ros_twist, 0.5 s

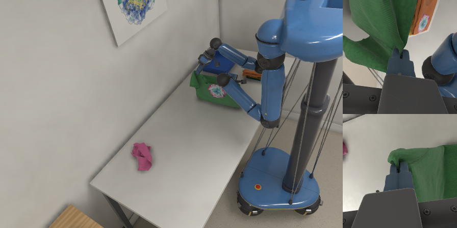R 605 -24 1075, 44 39 -81, 9 -91 -40, 4. L 327 -6 1072, -1 -77 -64, 0 -64 77, 2. Base. Camera -184 1212 2086, 49 -55 -68, -83 -54 -16

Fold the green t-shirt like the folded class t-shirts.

right_twist: {linear: {x: 0.000, y: 0.000, z: 0.000}, angular: {x: 0.00, y: 0.00, z: 0.00}}
right_gripper: {position: 0.006}
left_twist: {linear: {x: -0.001, y: 0.001, z: 0.000}, angular: {x: 0.01, y: 0.00, z: 0.00}}
left_gripper: {position: 0.000}
cmd_vel: {linear: {x: 0.000, y: 0.228}, angular: {z: -0.003}}
